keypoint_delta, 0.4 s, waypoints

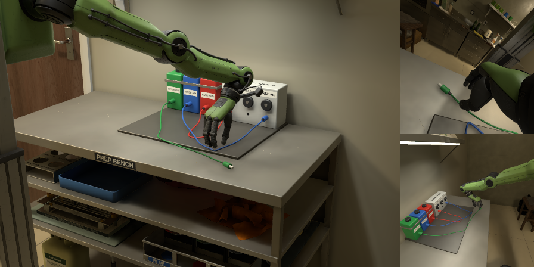R 54 587 1503, -6 99 -11, -67 -12 -73, 36, tips 15 22 124, 24 72 125, 6 72 125, -10 40 66. Base. Camera 654, 0 35 94, 100 0 0

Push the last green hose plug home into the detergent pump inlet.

R495505501498500497498498497t500500500i500501500m500500500r500500500 B500500500
